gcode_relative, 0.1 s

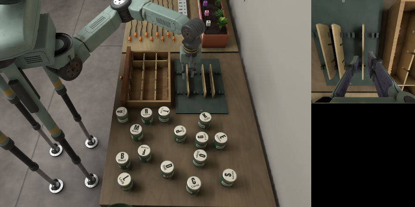R 746 -50 80, 0 0 -100, -98 21 0, 24. Base. Camera 481 -780 930, 8 57 -82, 98 -19 -3

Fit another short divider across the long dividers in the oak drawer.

G91 G1 X0.0 Y0.0 Z-4.2
